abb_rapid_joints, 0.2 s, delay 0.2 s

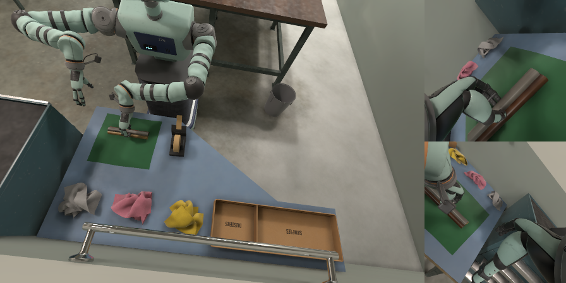R joints 70 87 -34 139 100 -102 103, 471 -236 147, 0 0 -100, 100 0 0, 81, tips 13 -10 103, 18 89 104, 3 90 105. L joints 105 26 -85 94 81 -98 128, 556 -64 26, 0 0 -100, -100 -2 0, 18, tips 12 -24 104, 17 -54 105, 3 -54 105. Torso joints 118. Base. Camera 961 297 875, -44 5 -90, -12 99 11
T_ROB_R: MoveAbsJ [69.5,87.0,-33.7,139.4,100.1,-102.1,102.7], vmax, fine, tool0;
T_ROB_R: g_MoveTo 80.6;
T_ROB_R: Set_thumb [12.7,-10.5,103.3];
T_ROB_R: Set_index [17.8,89.2,104.2];
T_ROB_R: Set_middle [3.4,89.7,105.2];
T_ROB_L: MoveAbsJ [105.5,26.4,-85.1,94.4,81.3,-98.1,128.0], vmax, fine, tool0;
T_ROB_L: g_MoveTo 17.9;
T_ROB_L: Set_thumb [11.6,-23.8,104.3];
T_ROB_L: Set_index [17.1,-54.3,104.6];
T_ROB_L: Set_middle [3.3,-54.4,105.2];
Set_torso [117.7];
Set_base [0.0,0.0,0.0];

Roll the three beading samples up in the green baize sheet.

T_ROB_R: Set_thumb [12.6,-10.3,103.3];
T_ROB_R: Set_index [17.8,89.0,104.3];
T_ROB_R: Set_middle [3.4,89.6,105.3];
T_ROB_L: MoveAbsJ [105.9,26.6,-84.9,94.6,82.0,-98.5,128.1], vmax, fine, tool0;
T_ROB_L: g_MoveTo 29.0;
T_ROB_L: Set_thumb [12.1,-17.7,104.3];
T_ROB_L: Set_index [17.2,-59.6,105.6];
T_ROB_L: Set_middle [3.3,-60.0,105.2];
